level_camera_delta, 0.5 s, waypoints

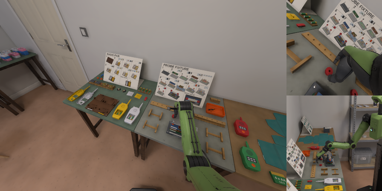R 240 649 493, 0 100 0, 22 0 97, 28, tips 15 16 124, 15 75 125, 6 43 74, -10 41 66. Base. Camera 699, 0 69 73, 100 0 0

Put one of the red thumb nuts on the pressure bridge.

R500508500501500500499t499501500i499501500m500500501r500500501 B500500500
